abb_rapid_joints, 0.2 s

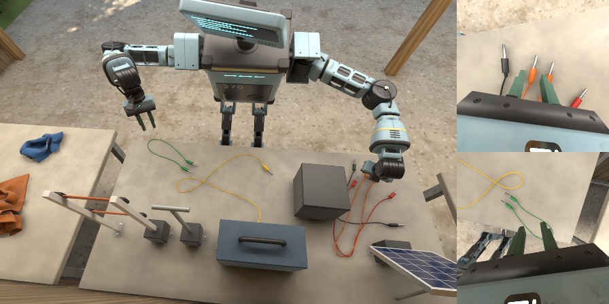R joints 63 92 -17 130 99 -86 16, 386 -383 230, 32 14 -94, 42 -91 0, 31. L joints 104 68 -91 73 81 -101 159, 433 591 36, -37 18 -91, 43 90 1, 31. Torso joints 424. Base. Camera 930 19 997, -50 -7 -86, -9 100 -2
T_ROB_R: MoveAbsJ [63.2,91.7,-17.0,130.0,99.4,-86.0,15.8], vmax, fine, tool0;
T_ROB_R: g_MoveTo 30.8;
T_ROB_L: MoveAbsJ [103.7,68.2,-90.6,73.1,80.5,-100.9,159.4], vmax, fine, tool0;
T_ROB_L: g_MoveTo 31.0;
Set_torso [424.4];
Set_base [0.0,0.0,0.0];

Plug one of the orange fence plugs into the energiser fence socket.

T_ROB_R: MoveAbsJ [63.2,91.8,-17.0,130.0,99.4,-85.9,15.7], vmax, fine, tool0;
T_ROB_L: MoveAbsJ [101.6,67.5,-90.7,72.1,80.3,-98.6,159.5], vmax, fine, tool0;
Set_base [0.0,0.2,0.0];
